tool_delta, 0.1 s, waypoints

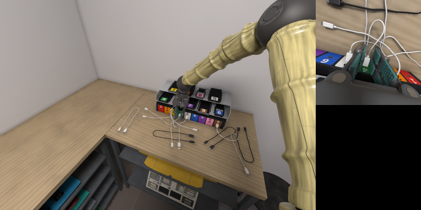R 140 603 669, -4 100 -8, -92 -1 40, 22. Base. Head 1 38. Camera 649, 0 61 79, 100 0 0

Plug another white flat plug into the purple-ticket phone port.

R526501462500500500500 B500500501
